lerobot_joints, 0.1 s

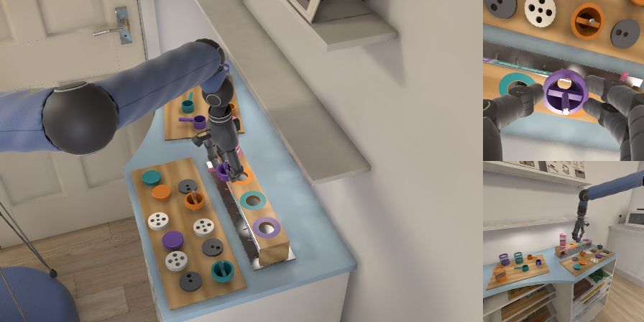R joints 120 49 -127 102 -69 14 46, 786 -389 155, 7 3 -100, -7 100 3, 46, tips 0 -34 176, 15 33 178, -15 35 178. Torso joints 640. Camera 363 -1403 1152, 31 68 -66, 90 -43 -1
{"j1.pos": 120.4, "j2.pos": 49.1, "j3.pos": -127.3, "j4.pos": 101.9, "j5.pos": -68.9, "j6.pos": 14.0, "j7.pos": 45.7, "grip.pos": 30, "thumb_x.pos": 0.0, "thumb_y.pos": -34.4, "thumb_z.pos": 176.0, "index_x.pos": 15.2, "index_y.pos": 33.5, "index_z.pos": 177.8, "middle_x.pos": -15.2, "middle_y.pos": 35.2, "middle_z.pos": 177.6, "t1.pos": 640.1}

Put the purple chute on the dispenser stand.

{"j1.pos": 120.8, "j2.pos": 50.5, "j3.pos": -128.8, "j4.pos": 97.1, "j5.pos": -69.6, "j6.pos": 15.0, "j7.pos": 39.7, "grip.pos": 21, "thumb_x.pos": 0.0, "thumb_y.pos": -6.9, "thumb_z.pos": 166.1, "index_x.pos": 15.2, "index_y.pos": 11.5, "index_z.pos": 171.8, "middle_x.pos": -15.2, "middle_y.pos": 12.3, "middle_z.pos": 171.6, "t1.pos": 640.6}
